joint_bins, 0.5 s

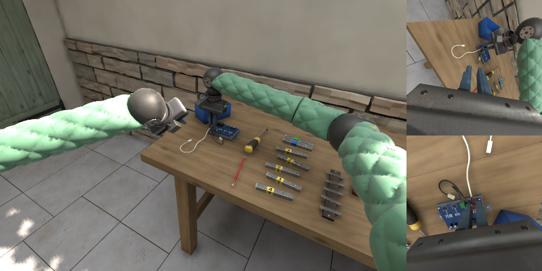R joints 73 44 -70 78 76 -94 -98, 926 -367 51, 0 0 -100, 78 63 0, 10. L joints 81 23 -81 114 -135 65 -78, 752 -177 198, 58 -50 -64, -9 -82 57, 13. Torso joints 518. Camera 147 -34 575, 77 -29 -57, -35 -94 0

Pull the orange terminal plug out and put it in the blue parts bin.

139 118 132 116 130 117 129 0 128 128 128 128 128 128 128 31 128
